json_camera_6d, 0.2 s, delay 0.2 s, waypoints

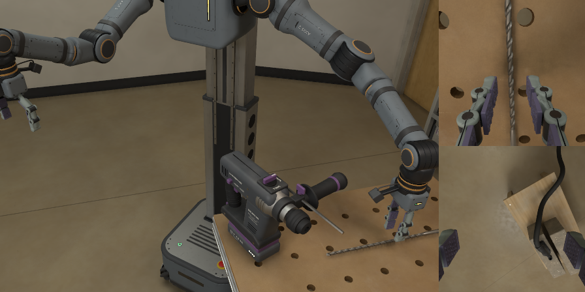R -527 -59 1074, 0 82 57, 86 29 -42, 106. L 446 210 1021, 0 82 57, -23 -55 80, 32. Camera 802, 0 -82 -57
{"right": {"position": [-0.527, -0.059, 1.074], "rotation": [0.512, -0.491, 0.704, 0.859, 0.292, -0.421], "gripper": 0.106}, "left": {"position": [0.446, 0.210, 1.021], "rotation": [-0.972, 0.131, -0.194, -0.234, -0.550, 0.802], "gripper": 0.032}}

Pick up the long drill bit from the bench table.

{"right": {"position": [-0.527, -0.059, 1.074], "rotation": [0.513, -0.491, 0.705, 0.859, 0.292, -0.421], "gripper": 0.106}, "left": {"position": [0.447, 0.233, 1.034], "rotation": [-0.973, 0.132, -0.191, -0.233, -0.552, 0.800], "gripper": 0.028}}
